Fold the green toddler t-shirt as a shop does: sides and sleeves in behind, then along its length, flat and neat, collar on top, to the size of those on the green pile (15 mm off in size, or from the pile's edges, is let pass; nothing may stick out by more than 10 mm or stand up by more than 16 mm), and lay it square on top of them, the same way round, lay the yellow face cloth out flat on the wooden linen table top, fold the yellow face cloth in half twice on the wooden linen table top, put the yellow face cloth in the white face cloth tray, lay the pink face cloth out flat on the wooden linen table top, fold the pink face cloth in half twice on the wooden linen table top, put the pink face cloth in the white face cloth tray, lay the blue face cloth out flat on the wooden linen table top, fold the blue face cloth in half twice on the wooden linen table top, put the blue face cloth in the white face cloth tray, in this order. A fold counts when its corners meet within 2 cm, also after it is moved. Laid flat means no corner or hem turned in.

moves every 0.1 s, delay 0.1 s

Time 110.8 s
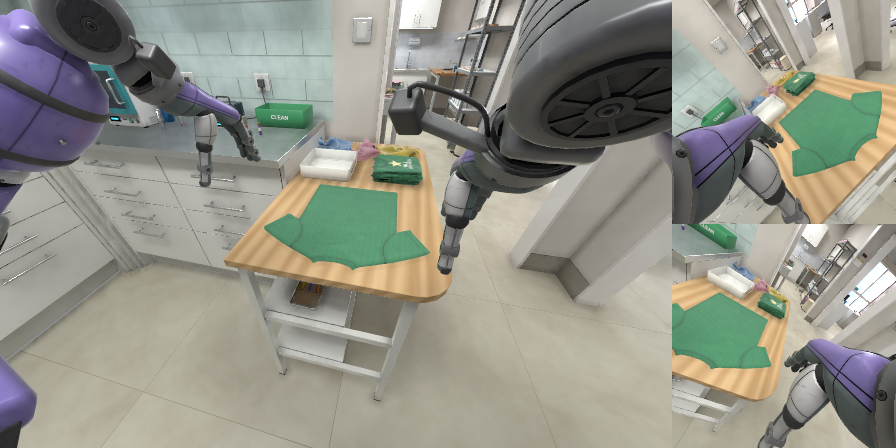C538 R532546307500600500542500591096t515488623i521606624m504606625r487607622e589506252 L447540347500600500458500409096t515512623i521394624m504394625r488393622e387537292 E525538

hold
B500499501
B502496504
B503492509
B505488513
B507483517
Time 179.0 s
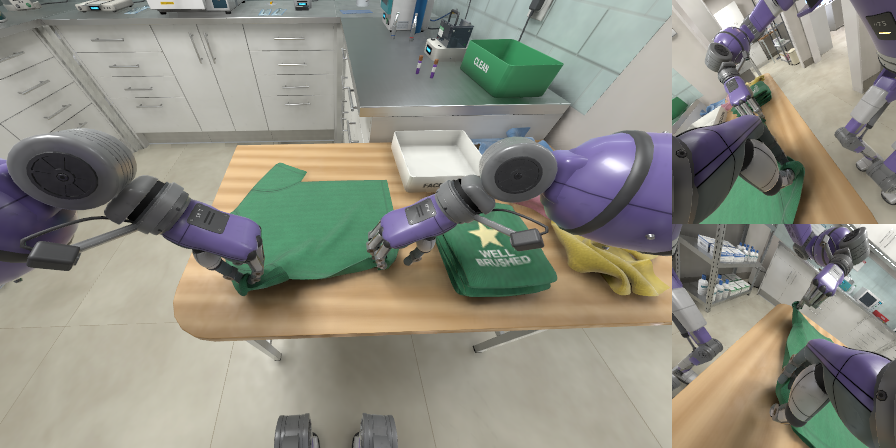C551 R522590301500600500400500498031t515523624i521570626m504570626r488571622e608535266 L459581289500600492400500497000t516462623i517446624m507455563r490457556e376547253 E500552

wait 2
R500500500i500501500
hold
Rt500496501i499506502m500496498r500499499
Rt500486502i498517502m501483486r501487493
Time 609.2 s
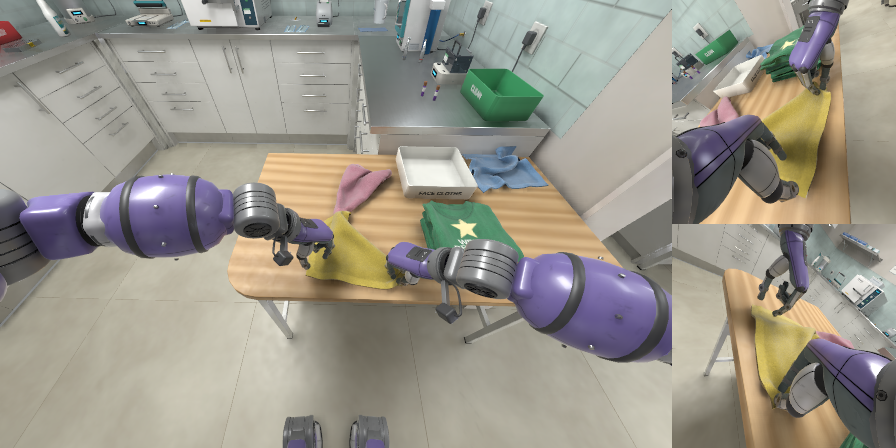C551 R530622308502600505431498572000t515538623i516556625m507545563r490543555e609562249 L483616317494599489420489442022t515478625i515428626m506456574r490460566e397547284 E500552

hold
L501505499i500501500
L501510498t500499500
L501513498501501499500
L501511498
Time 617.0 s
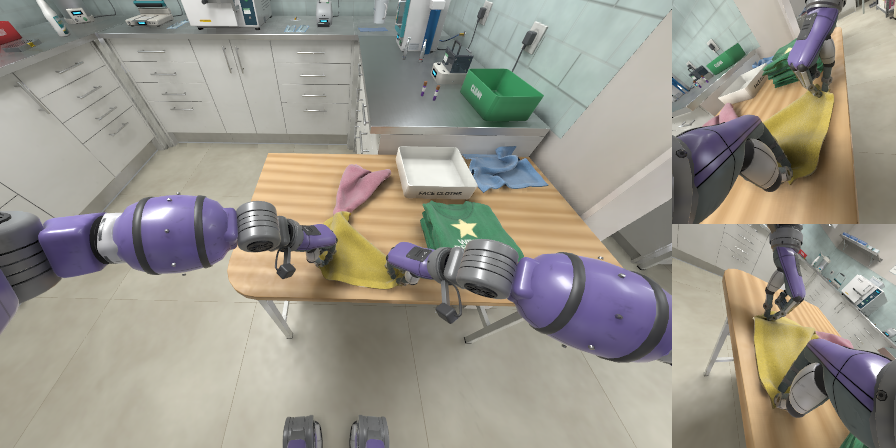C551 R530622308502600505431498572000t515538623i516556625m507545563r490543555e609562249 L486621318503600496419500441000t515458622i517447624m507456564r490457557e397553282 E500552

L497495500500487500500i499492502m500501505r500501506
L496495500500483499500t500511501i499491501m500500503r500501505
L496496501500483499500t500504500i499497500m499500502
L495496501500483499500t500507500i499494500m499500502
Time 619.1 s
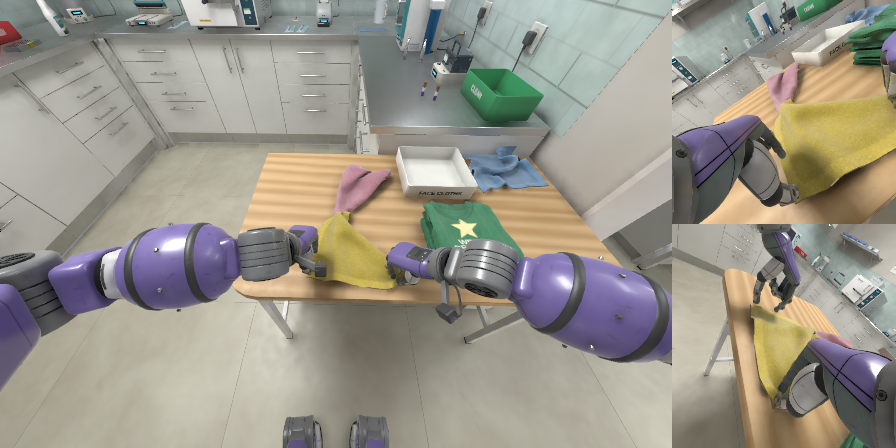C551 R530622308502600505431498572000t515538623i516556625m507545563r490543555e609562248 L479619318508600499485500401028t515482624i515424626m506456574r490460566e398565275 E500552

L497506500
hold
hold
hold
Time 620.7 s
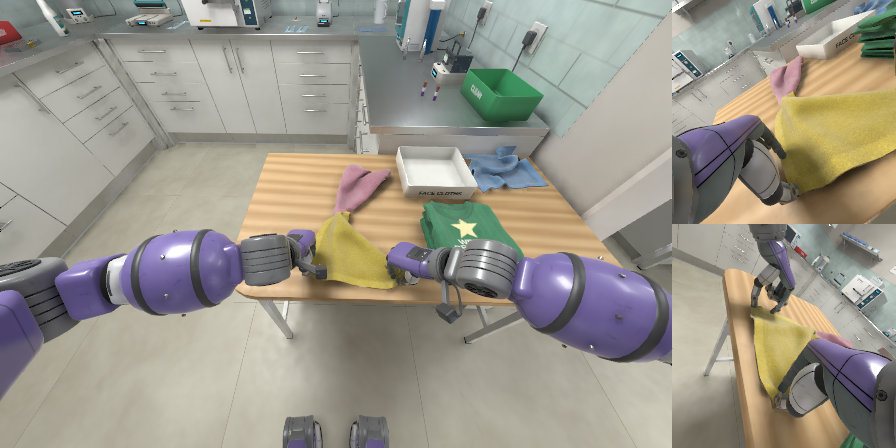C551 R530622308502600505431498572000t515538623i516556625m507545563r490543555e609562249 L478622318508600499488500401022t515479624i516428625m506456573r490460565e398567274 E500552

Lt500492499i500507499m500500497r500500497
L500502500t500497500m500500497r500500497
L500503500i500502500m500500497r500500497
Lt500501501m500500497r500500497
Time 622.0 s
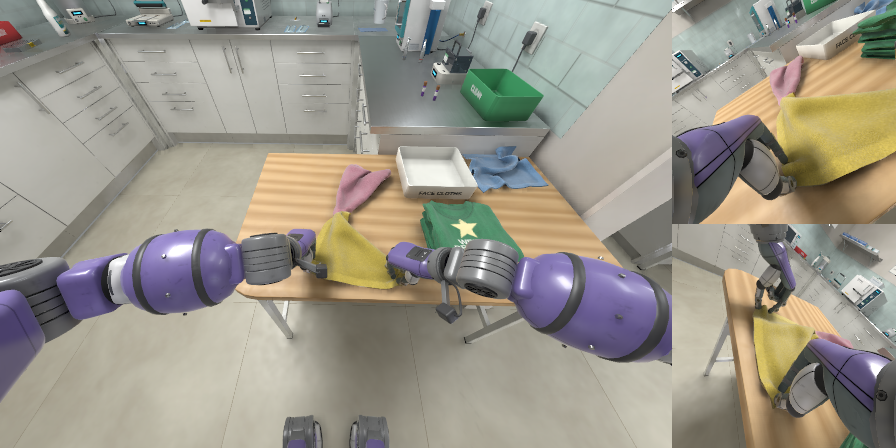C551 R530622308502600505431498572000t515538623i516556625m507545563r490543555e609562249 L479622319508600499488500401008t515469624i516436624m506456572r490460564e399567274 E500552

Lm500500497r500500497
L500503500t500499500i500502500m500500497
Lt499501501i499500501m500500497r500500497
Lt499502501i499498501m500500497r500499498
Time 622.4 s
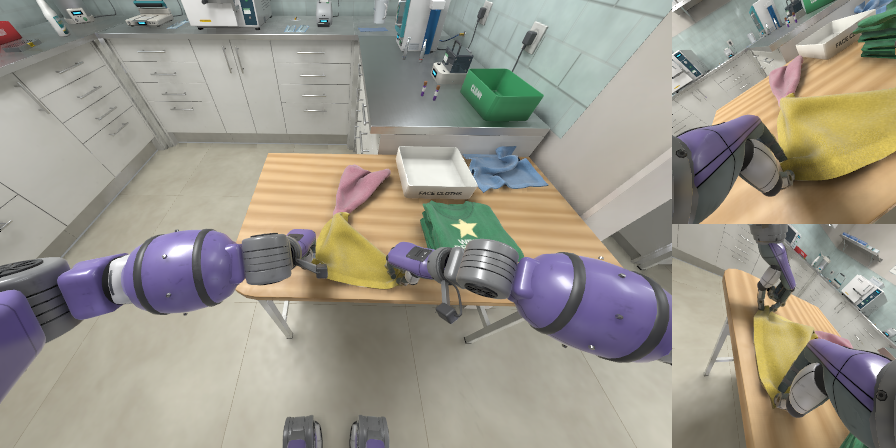C551 R530622308502600505431498572000t515538623i516556625m507545563r490543555e609562249 L479622319508600499488500401000t516463623i516441623m506456568r490460561e399567274 E500552

Lm500500499
Lm500500501r500499501
Lt500502501m500500503r500500503
Lt500503501i500497501m500500503r500500503
L499504500m500500503r500500503
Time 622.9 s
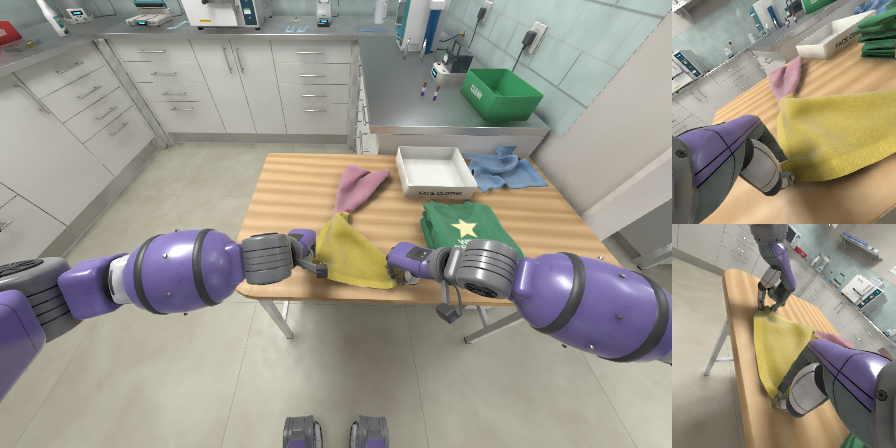C551 R530622308502600505431498572000t515538623i516556625m507545563r490543555e609562249 L479622319508600499488500401000t516464623i516441624m506456568r490459560e399567274 E500552

Li499497501m500500503
Lr500500502
Lt499503501m500500502
Lt499504501r500501501
Lt499505501i499497501m500500502r500501501
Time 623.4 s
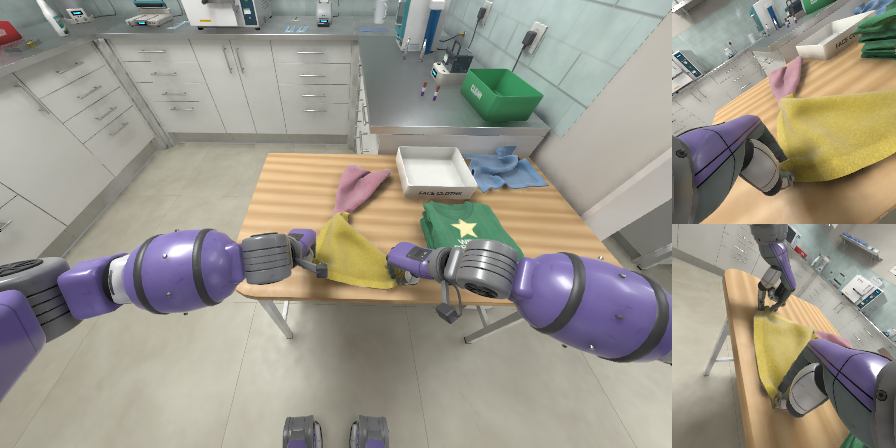C551 R530622308502600505431498572000t515538623i516556625m507545563r490543555e609562249 L479622319509600499488500401003t515466624i516440624m507457573r490460565e399567274 E500552

L499503500r500501502
Lm500500502r500500502
L500504500t500501501
Lt500495499i500502499m500500499r500500499
L499504500t501490497i501508498m500500497r500500497
Lt501488496i501510497
L499503500t501488496i502511496m500500497r500500497
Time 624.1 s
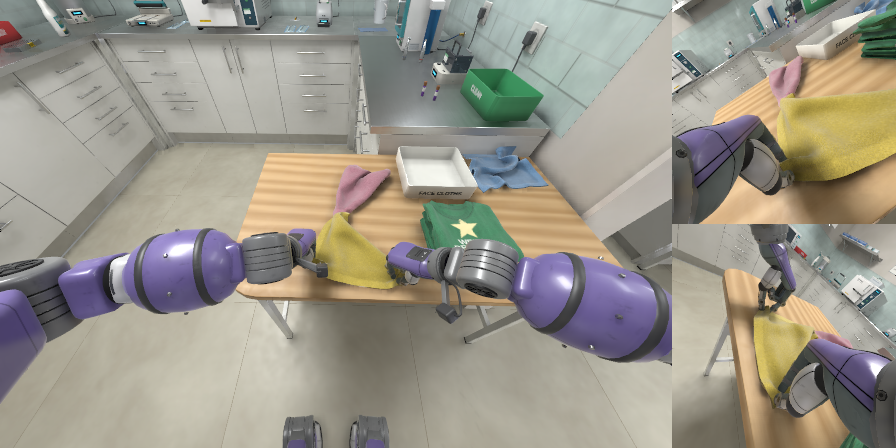C551 R530622308502600505431498572000t515538623i516556625m507545563r490543555e609562249 L479622319508600499488500401000t516462623i516442624m507457572r490460564e399567274 E500552

L500503500t501489496i502511496m500500497r500500497
Lm500500497
Li502511496m500500497r500500497
L499504500m500500497
Lm500500497r500499497
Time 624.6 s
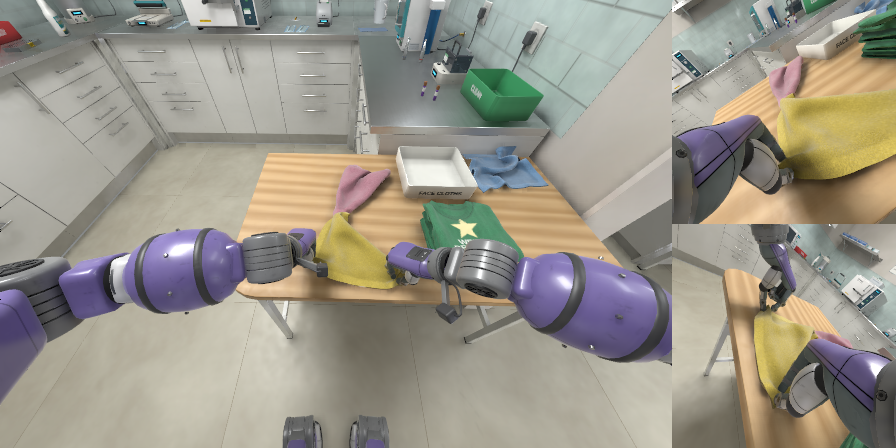C551 R530622308502600505431498572000t515538623i516556625m507545563r490543555e609562249 L479622319508600499488500401000t516460622i516443624m507456568r490460560e399567274 E500552

L500503501m500500497
Lt500490496m500500497r500499498
Lm500499498r500499499
Lr500499499
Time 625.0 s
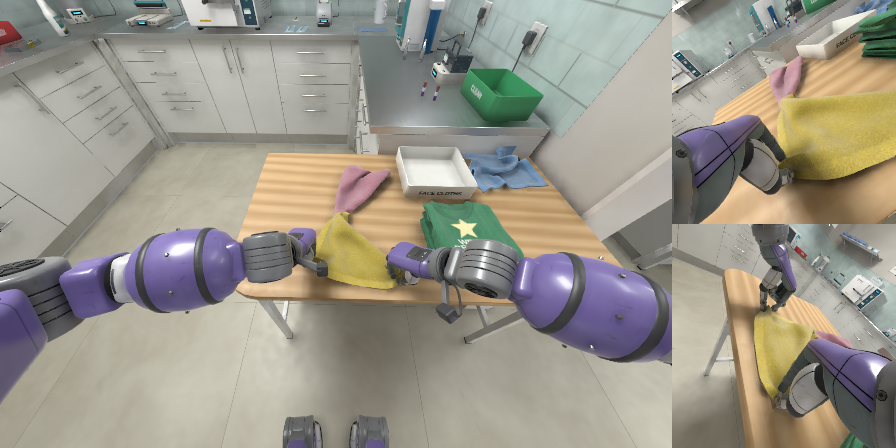C551 R530622308502600505431498572000t515538623i516556625m507545563r490543555e609562249 L479622320508600499488500401000t516460622i516443624m507456564r490458557e399567274 E500552

L499504500m500499499r500499499
Lr500499499
hold
L500503500
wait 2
R501498500 L499497500
R501491500 L499491500
R500485501i503486494 L500485502500499500500
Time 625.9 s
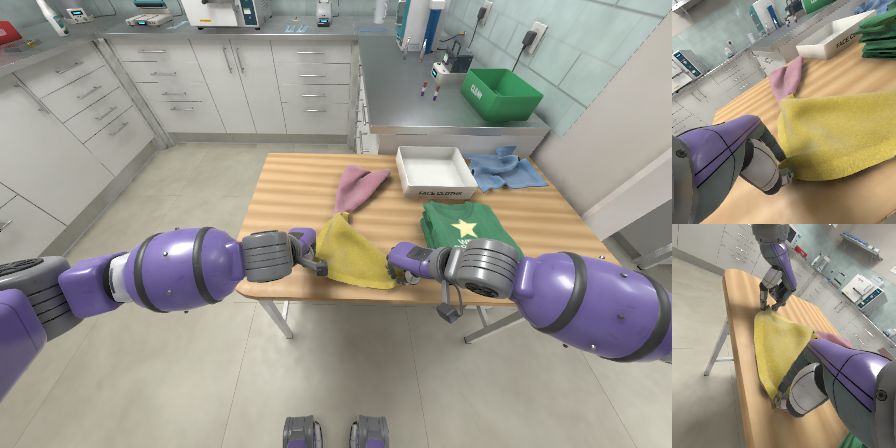C551 R531621307503600505431498572000t515538623i516556625m507545563r490543555e609561248 L479621319508600499488500401000t516460622i516443624m507455563r490457556e399567274 E500552

R499481502 L500481502
R499480502 L500479502
R499478503t501515495 L500479503
R498476505 L500477505
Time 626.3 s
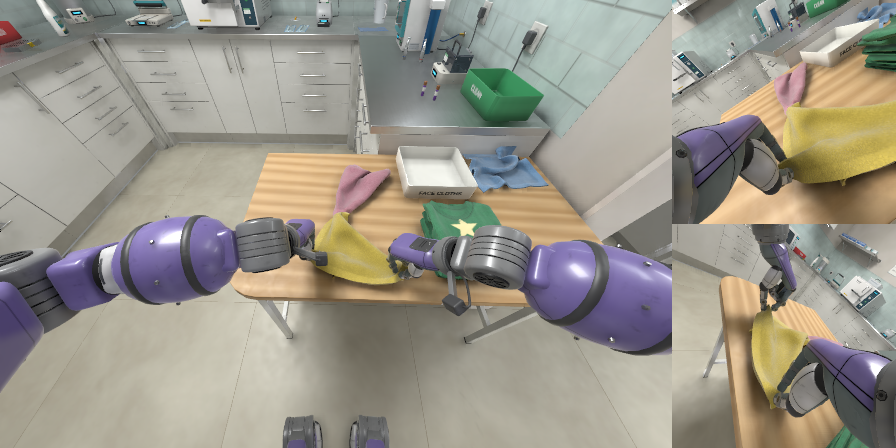C551 R530612308503600505431498572000t516539623i518556625m507545563r490543555e610558250 L479612320508600499489500401000t516460622i516443624m507455563r490457556e398564276 E500552

R498474507500500501500i501485494 L499476506501500499500e498487507
R498472511 L498474508e497485507
R498471515500501502500 L497473511501499499500
R497470520 L497471515501499499500
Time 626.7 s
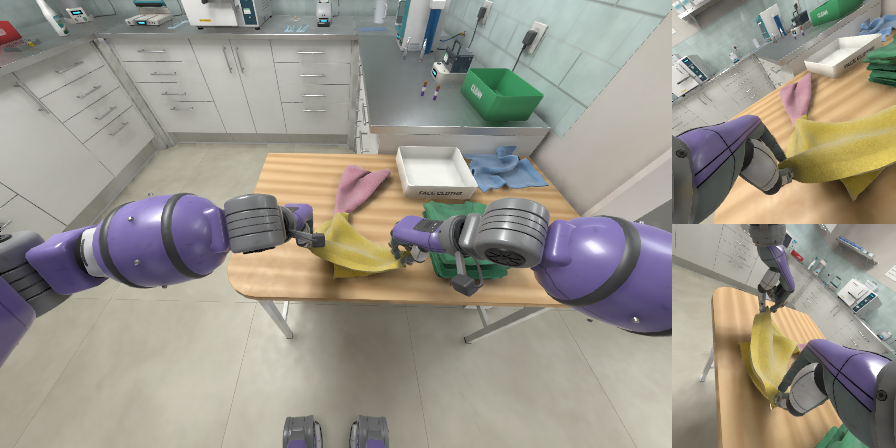C551 R529602312502600505431497572000t515539624i516556625m507545563r490543555e610556252 L478603323509600500489501401000t516460622i516443624m507455563r490457556e397560278 E500552

R497469523500501502500 L496471517501499499500
R496468527 L495471520502499499500
R496468529500501501500 L494471522502499498500
R496469532500501502500 L493472524
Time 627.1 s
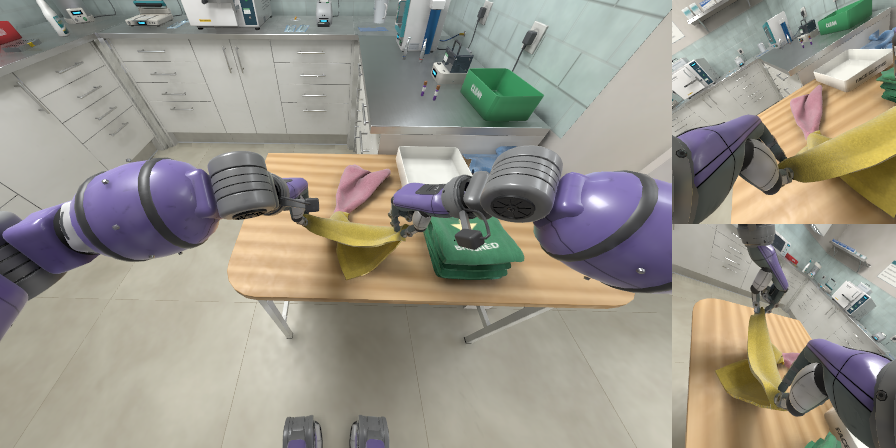C551 R528590322499600505432496573000t515539624i516556625m507545563r490543555e607554260 L476591330511599502491503400000t516460622i516443624m507455563r490457556e397554281 E500552

R496469534 L492473526501499499500e499483507
R495471535500500502500 L493475527502499499500e500484507
R494474534500501501500 L493477527502499498500
R494476535500501501500e482491526 L492479527502499498500
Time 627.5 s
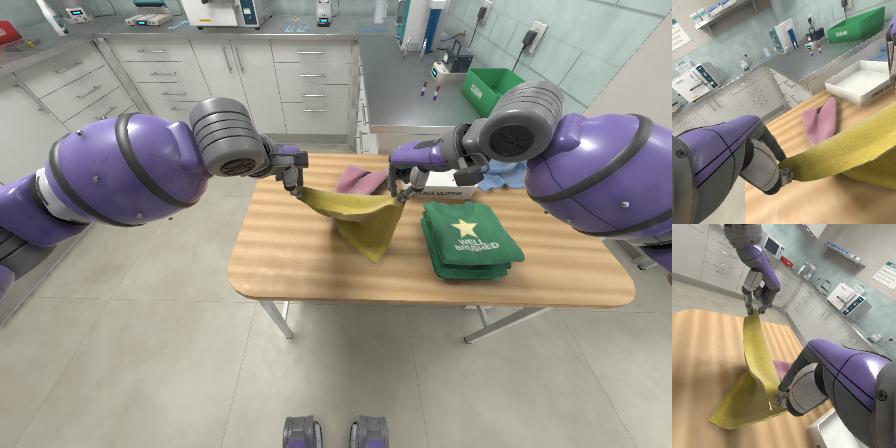C551 R526577335497600505433494574000t515539624i516556625m507545563r490543555e602552270 L474580341513599504492505400000t516460622i516443624m507455563r490457556e397548283 E500552

R494480534501501501500e483490523 L492481527502499499500
R494481534501501502500 L492484528502499499500
R493483534 L492484530502499499500
R492483536501501501500 L490486532502499499500
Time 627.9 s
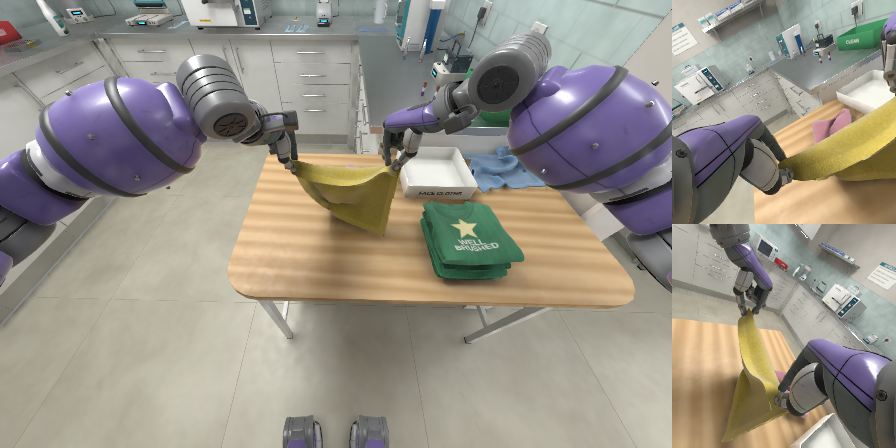C551 R524569349495600505434493575000t515539624i516556625m507545563r490543555e594549280 L470573352515599507493508401000t516460622i516443624m507455563r490457556e398544286 E500552

R491484536501501501500 L490486533502499499500
R491485536 L490488534502499499500
R491487535500501501500 L490488534502499499500
R491489535 L490491533
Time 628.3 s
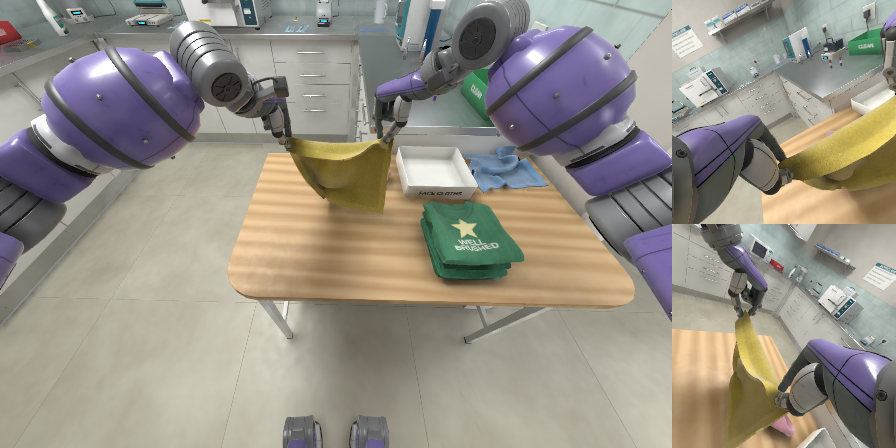C551 R520563364494600505435492575000t515539624i516556625m507545563r490543555e584545290 L467568366516598509495510401000t516460622i516443624m507455563r490457556e401542289 E500552

R491490535501501501500 L489491533502499499500
R491491533501501501500 L490493531e511491509
R492492531501501501500 L490493530502499500500
R492493529501501501500 L491495528502499500500
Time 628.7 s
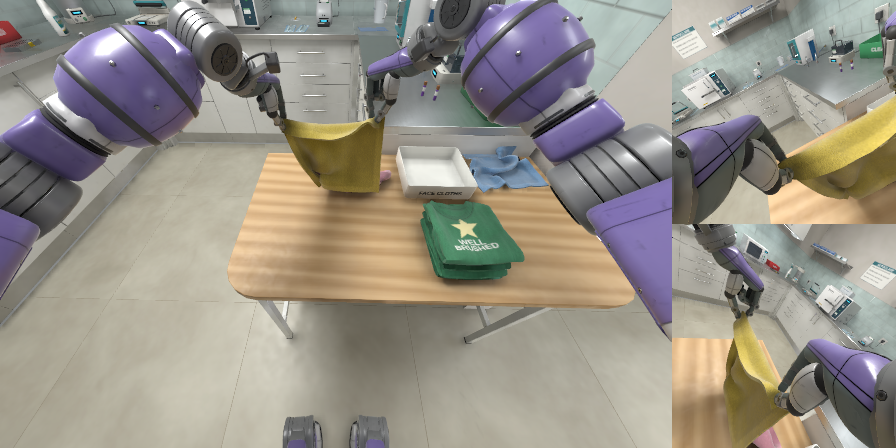C551 R516559378492600505435491576000t515539624i516556625m507545563r490543555e572540297 L462564379517598510496511401000t516460622i516443624m507455563r490457556e406539293 E500552

R493494527 L492496526
R493496525 L493497524502500499500
R494497521 L494497520
R497499512 L496499511
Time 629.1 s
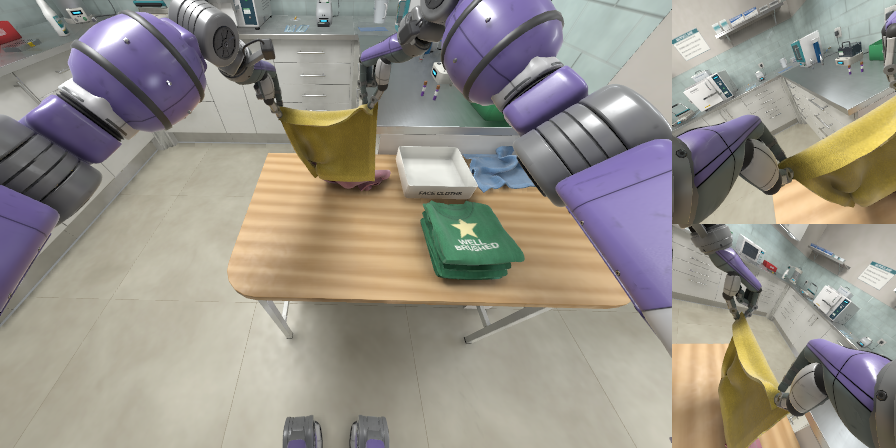C551 R513557388491600505436491576000t515539624i516556625m507545563r490543555e560533302 L459563390518598512496513401000t516460622i516443624m507455563r490457556e412537296 E500552

hold
R501500500
hold
hold
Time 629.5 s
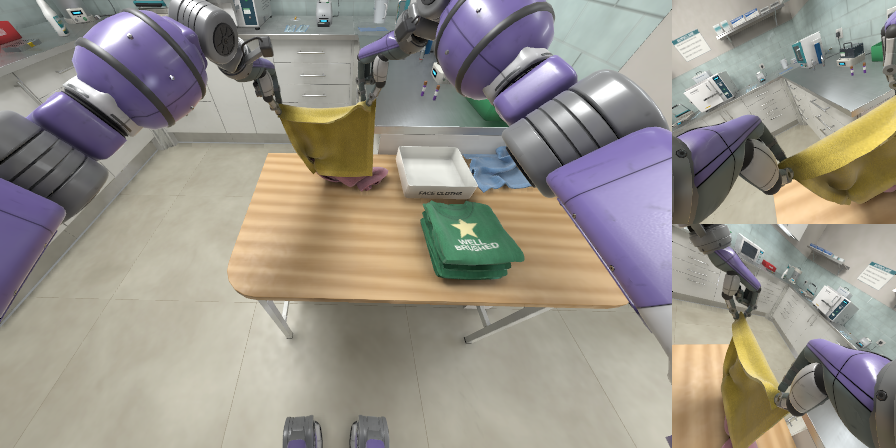C551 R513556390491599505436490576000t515539624i516556625m507545563r490543555e555530303 L459562392518598513496514401000t516460622i516443624m507455563r490457556e414536297 E500552

L500501501500499500500
L500500500
hold
hold
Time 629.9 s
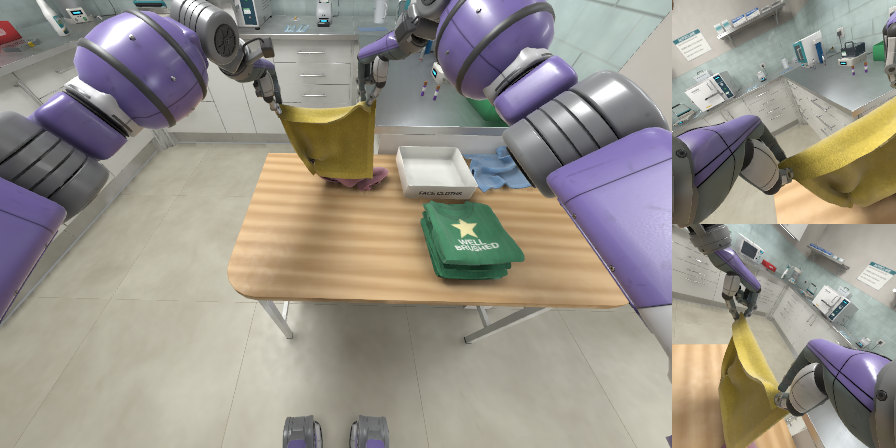C551 R513556390492599506436490576000t515539624i516556625m507545563r490543555e555531303 L459562392518598513497514401000t516460622i516443624m507455563r490457556e414536297 E500552

hold
hold
hold
hold
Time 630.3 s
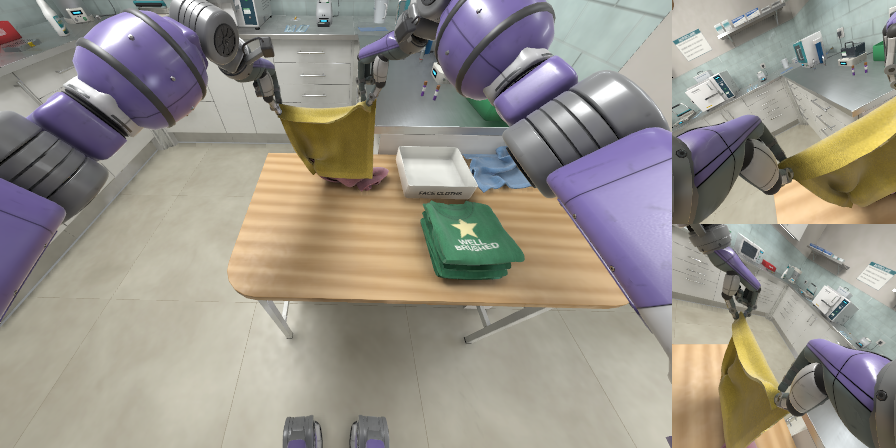C551 R513556390492599506436490576000t515539623i516556625m507545563r490543555e555531303 L459562392518598513497514401000t516460622i516443624m507455563r490457556e414536297 E500552

hold
hold
hold
hold
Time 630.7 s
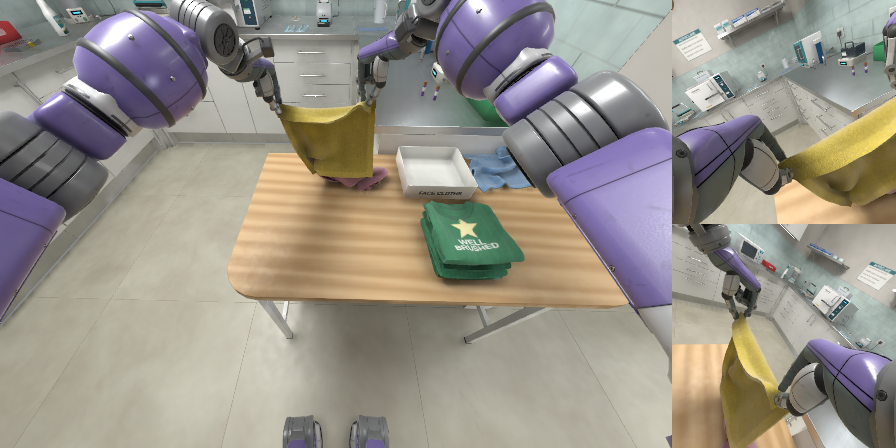C551 R513556390492599506436490576000t515539623i516556625m507545563r490543555e555531303 L459562392518598513497514401000t516460622i516443624m507455563r490457556e414536297 E500552

hold
hold
hold
hold
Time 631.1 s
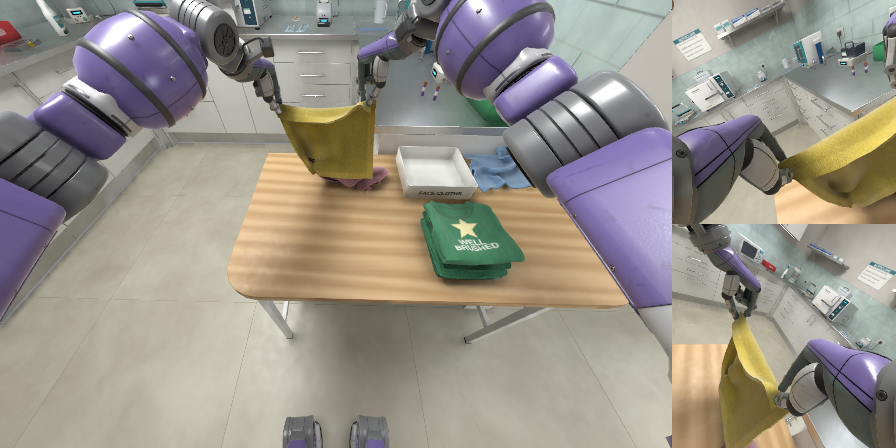C551 R513556390492599506436490576000t515539624i516556625m507545563r490543555e555531303 L459562392518598513497514401000t516460622i516443624m507455563r490457556e414536297 E500552

hold
hold
R499500500 L499500500
R493499500500501501500 L493500501
R486499499 L486499501
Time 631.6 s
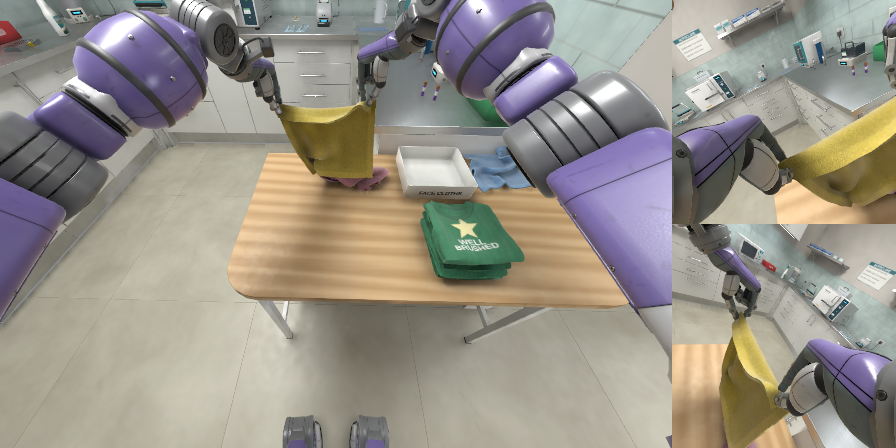C551 R513556390492599506436490576000t515539624i516556625m507545563r490543555e555531303 L459562392518598513497514401000t516460622i516443624m507455563r490457556e414536297 E500552

R479499499500502501500 L479499501
R475498499500502501500 L474498500
R471497499501502501500 L471498501
R470497498501502501500 L470497501
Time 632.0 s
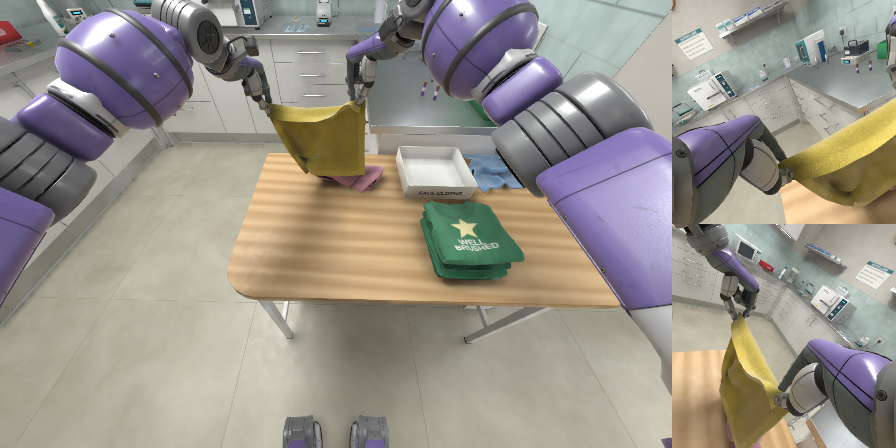C551 R505556390490599506438489578000t515539623i516556625m507545563r490543555e552531304 L451562392518598513497514401000t516460622i516443624m507455563r490457556e410536295 E500552

R467498498501503502500 L468498501
R468498499500503502500 L467498501
R468498499500502501500e481493501 L468498501e490495494
R469497498500502501500 L468497501e490493494
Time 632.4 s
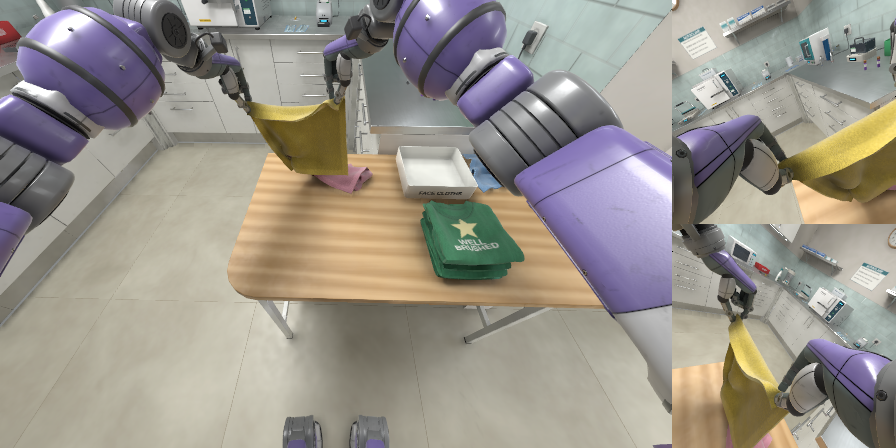C551 R491555390488599507442487580000t515539623i516556625m507545563r490543555e543529304 L437561393518598513497514401000t516460622i516443624m507455563r490457556e405535293 E500552

R471498498501503502500 L470497501
R474498499 L474497501
R477499499500502501500 L477499501
R482498499 L482499500
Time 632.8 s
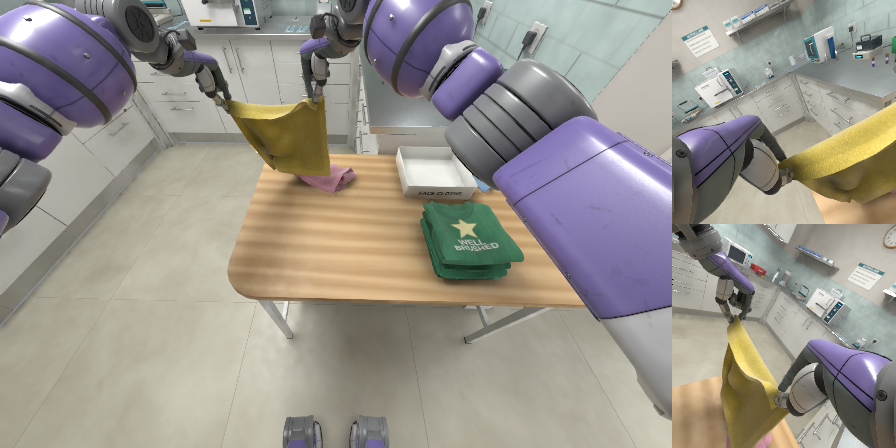C551 R480554389487599508444486582000t515539623i516556625m507545563r490543555e537528304 L426560393518598513497514401000t516460622i516443624m507455563r490457556e403534291 E500552

R490499499 L489499500
R497500500
hold
hold
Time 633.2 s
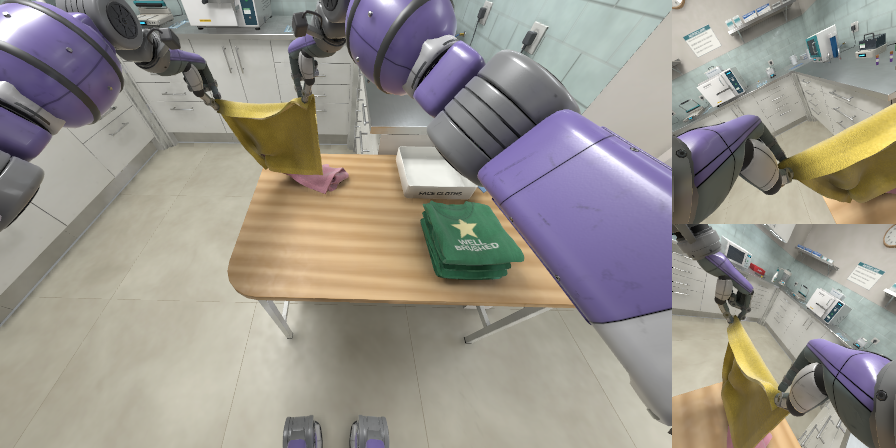C551 R475554389486599508445486582000t515539623i516556625m507545563r490543555e533527304 L421560393518598513497514401000t516460622i516443624m507455563r490457556e402534291 E500552

hold
hold
hold
hold
